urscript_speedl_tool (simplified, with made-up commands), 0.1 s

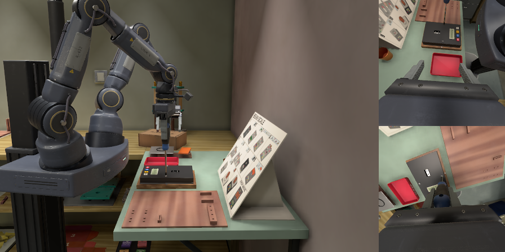R -85 248 1088, 0 100 0, -20 0 -98, 31. L -93 284 1373, 2 71 -71, -100 0 -3, 89. Base. Camera 443, 0 19 98, 100 -1 0

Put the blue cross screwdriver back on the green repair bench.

right: speedl(in_tool([0.000, 0.001, -0.004, 0.01, 0.01, -0.36]), a=5)
right: rq_move(255)
left: speedl(in_tool([0.000, 0.000, 0.000, 0.00, 0.00, 0.00]), a=5)
left: rq_move(124)
set_base([0.000, 0.000, 0.00])
